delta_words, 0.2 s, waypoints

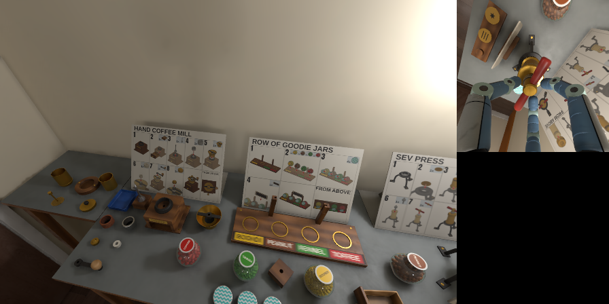R 747 489 231, -1 100 0, 17 0 99, 35, tips 0 -31 146, 20 12 147, -19 12 146. Base. Camera 707, 0 64 77, 100 0 0

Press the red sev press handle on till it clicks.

R away 1 close 1t500506500i503502500m498501500 B500500500
